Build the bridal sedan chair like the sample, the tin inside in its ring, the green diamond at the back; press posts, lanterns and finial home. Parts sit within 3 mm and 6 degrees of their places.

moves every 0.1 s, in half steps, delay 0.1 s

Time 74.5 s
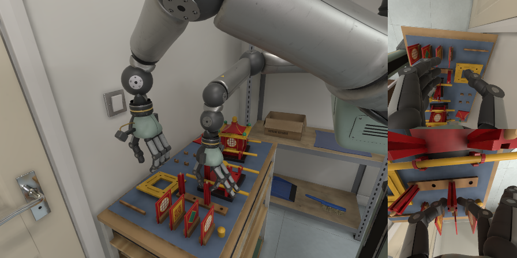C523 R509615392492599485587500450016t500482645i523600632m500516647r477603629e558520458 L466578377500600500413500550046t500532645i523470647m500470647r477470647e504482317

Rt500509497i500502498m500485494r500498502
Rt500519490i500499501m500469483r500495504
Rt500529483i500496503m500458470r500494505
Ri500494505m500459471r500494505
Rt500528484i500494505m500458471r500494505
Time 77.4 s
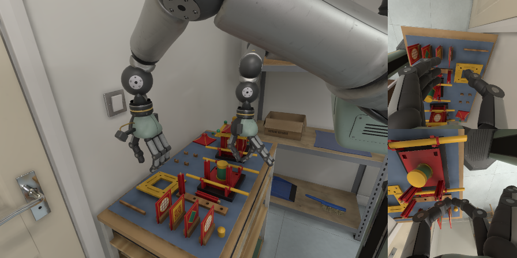C523 R540597406493598484587498450001t500488644i523599632m500507645r477602630e571505482 L466578377500600500413500550046t500532645i523470647m500470647r477470647e504482317

Ri500503498r500502498
Rt500497500i500502498m500503500
Ri500504496r500503497
Ri500502498r500504496
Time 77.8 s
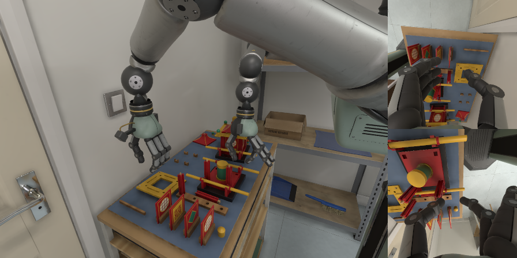C523 R540597406493598484587498450030t500475645i523600631m500523647r477600632e571505482 L466578377500600500413500550046t500532645i523470647m500470647r477470647e504482317

hold
Rr500503498
hold
hold
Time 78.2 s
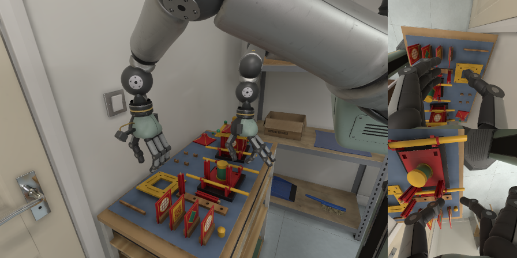C523 R540597406493598484587498450030t500475645i523602629m500523647r477601631e571505482 L466578377500600500413500550046t500532645i523470647m500470647r477470647e504482317

R489498502t500498500m500502500
R471496502t500495500m500506500
R449494500498500502500t500493500m500507500
R430492500495500503500
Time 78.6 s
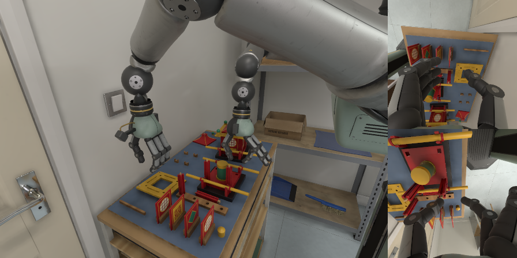C523 R535596406493598484587498450036t500473645i523602629m500526647r477602629e571505482 L466578377500600500413500550046t500532645i523470647m500470647r477470647e504482317

R416494501495500505500
R407494501492500506500
R405496503492500508500
R405500503492500508500
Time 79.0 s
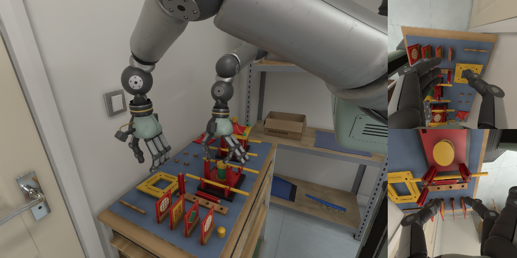C523 R516595406490597479587498450044t500468645i523602629m500530647r477602629e568506477 L466578377500600500413500550046t500532645i523470647m500470647r477470647e504482317

R405502503492500508500
R407506501492500508500
R416514501494500507500
R428520502495502505500
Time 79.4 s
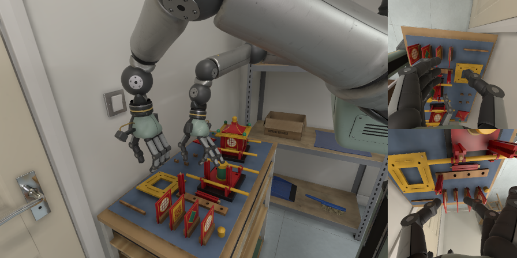C523 R494597406486595473587499451044t500468645i523602629m500530647r477602629e563509470 L466578377500600500413500550046t500532645i523470647m500470647r477470647e504482317

R452524501
R479522501
R496512501
hold
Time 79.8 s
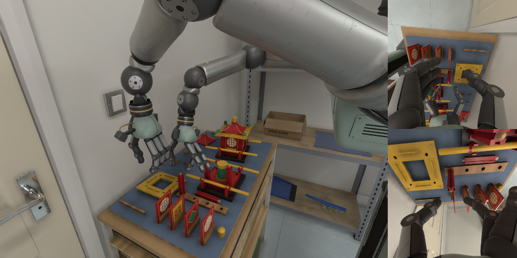C523 R485602406485595471587499450044t500468645i523602629m500530647r477602629e560514463 L466578377500600500413500550046t500532645i523470647m500470647r477470647e504482317

hold
hold
R504514501t500502500m500498500
R504530501t500505500m500495500e496512491
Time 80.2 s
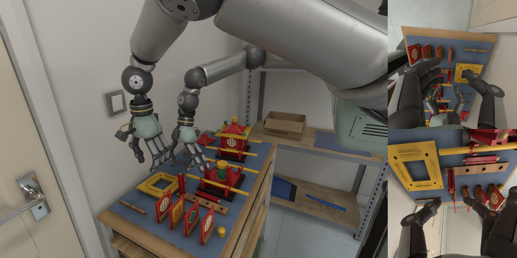C523 R485603406484594471587499450044t500468645i523602629m500530647r477602629e560514463 L466578377500600500413500550046t500532645i523470647m500470647r477470647e504482317

R504542501m500495500
R502544502502500500500t500505500m500494500
R504542501t500505500m500494500
R504532501t500505500m500495500
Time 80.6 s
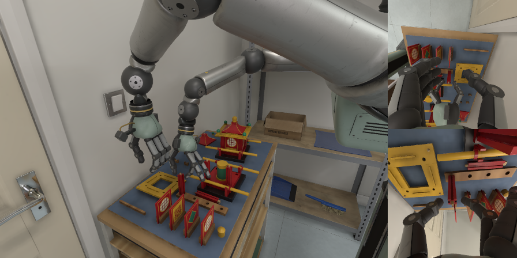C523 R485612406485595472587499450034t500473645i523602629m500524647r477602629e559518461 L466578377500600500413500550046t500532645i523470647m500470647r477470647e504481317

R504516501t500505500m500494500
Rt500505500m500494500
Rt500505500m500494500
Rt500505500m500494500
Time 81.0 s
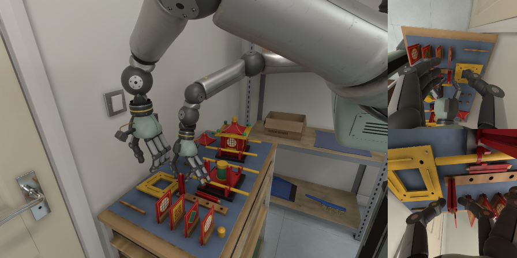C523 R485616406485595472587499450023t500478645i523602629m500518647r477602629e559521460 L466578377500600500413500550046t500532645i523470647m500470647r477470647e504481317

Rt500505500m500494500
Rt500505500m500494500
Rt500506498i500499501m500490496r500499501
Rt500517492i500495504m500473485r500495504
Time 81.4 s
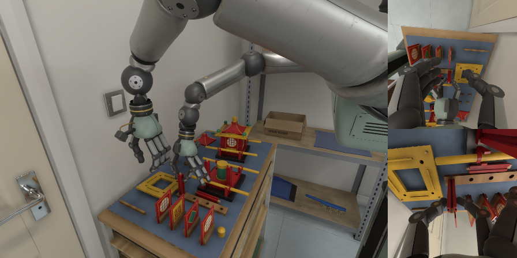C523 R485616406484595472587500450014t500482645i523602629m500514648r477602629e559521460 L466578377500600500413500550046t500532645i523470647m500470647r477470647e504481317

Rt500527485i500494505m500460472r500494505
Rt500529483i500494505m500459470r500494505
Rt500529484i500494505m500458471r500494505
Ri500493505r500494505
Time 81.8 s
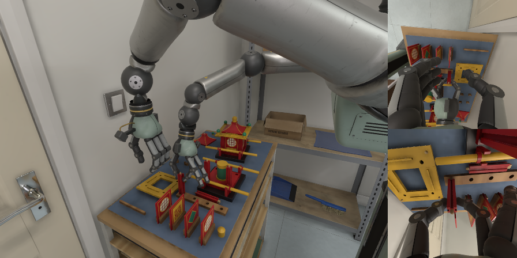C523 R485616406485595472587499450010t500484644i523596634m500512646r477596634e559521460 L466578377500600500413500550046t500532645i523470647m500470647r477470647e504481317

R502496500i500493505r500493505
R502482500i500493504r500494504
R503462505i500493504
R504440519i500493504r500496502
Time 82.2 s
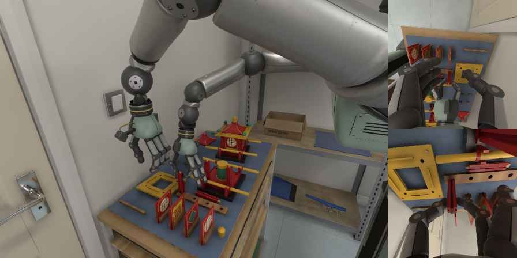C523 R485613406484595472587499450010t500484644i523588640m500512646r477589640e559520460 L466578377500600500413500550046t500532645i523470647m500470647r477470647e504481317

R504426538i500493504r500496502
R508428565
R517440586498498500500i500496502r500496502
R532454594r500496502
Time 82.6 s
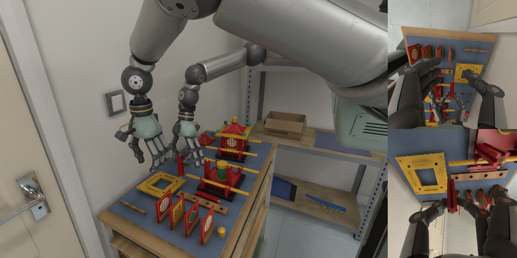C523 R486599416484595472587500450010t500484644i523581644m500512646r477585642e562511467 L466578377500600500413500550046t500532645i523470647m500470647r477470647e504481317

R548466593498500498500
R570482580i500498501r500496502
R586492565e564490578
R599506541498498498500e567496573
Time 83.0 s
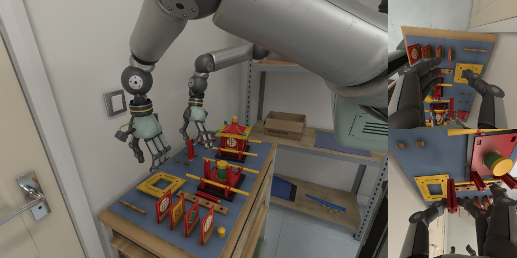C523 R497593435485595471587499450010t500484644i523579645m500512646r477580644e573507484 L466578377500600500413500550046t500532645i523470647m500470647r477470647e504481317

R606520522
R595534505
R577546495
R549544493
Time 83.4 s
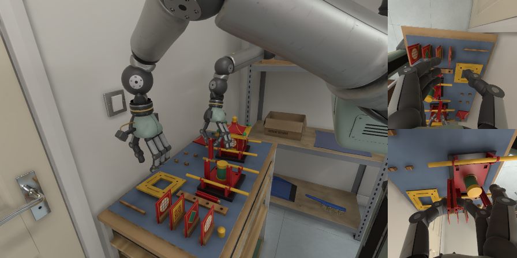C523 R518598439486595471587498451010t500484644i523578645m500512646r477579645e587508499 L466578377500600500413500550046t500532645i523470647m500470647r477470647e504482316

R524536495
R507520497
hold
hold
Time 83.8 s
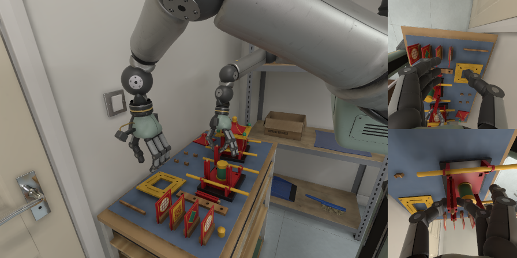C523 R522605438486595471587498451010t500484644i523578645m500512646r477579645e589513502 L466578377500600500413500550046t500532645i523470647m500470647r477470647e504482317

hold
R502504500500500498500
R502510500
R502512500
R502512500
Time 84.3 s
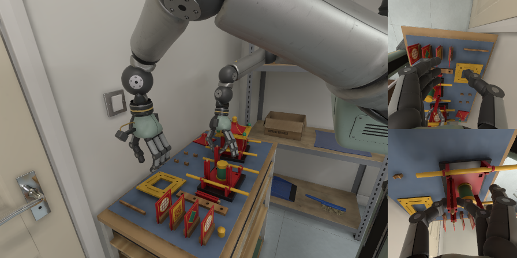C523 R522606438487595471587497451010t500484644i523578645m500512646r477579645e589513501 L466578377500600500413500550046t500532645i523470647m500470647r477470647e504482316

R502510500
R502510500
R502510500
R502510500
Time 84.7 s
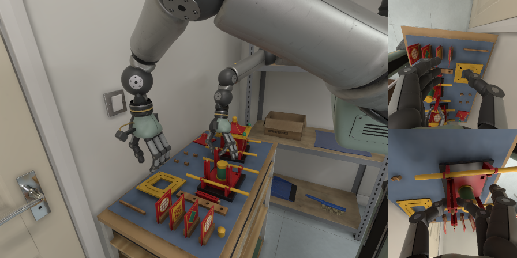C523 R522609439487595471587497451010t500484644i523578645m500512646r477579645e588515501 L466578377500600500413500550046t500532645i523470647m500470647r477470647e504482317

R502510498
R502512498
R504518501
R504522501
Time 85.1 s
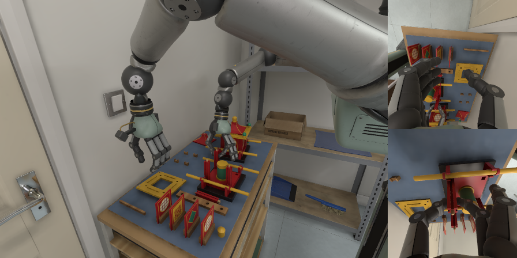C523 R522610438487595471587497451010t500485644i523578645m500512646r477579645e588516501 L466578377500600500413500550046t500532645i523470647m500470647r477470647e504482317

hold
hold
hold
R504506501t500515494m500476489
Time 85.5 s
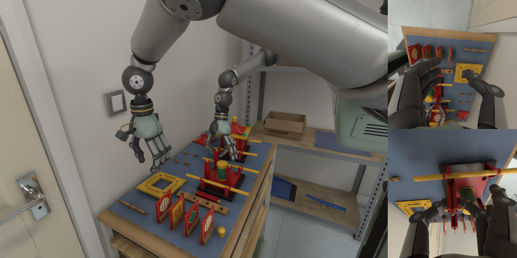C523 R522611438486595470587497451010t500485643i523578645m500512646r477579645e588516501 L466578377500600500413500550046t500532645i523470647m500470647r477470647e504482317

R504496501t500499500m500499500
R502496498m500499500
R502496498m500500499
Rt500500499m500499499
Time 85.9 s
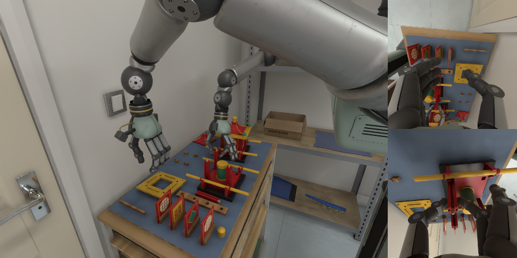C523 R522610438487595471587497451014t500483644i523578645m500515647r477579645e588516501 L466579377500600500413500550046t500532645i523470647m500470647r477470647e504482317

Rt500499499m500500499
Rt500496500i500502499m500503500r500502499
Rt500493501i500513493m500507500r500512493
Rt500493501i500517490r500516490
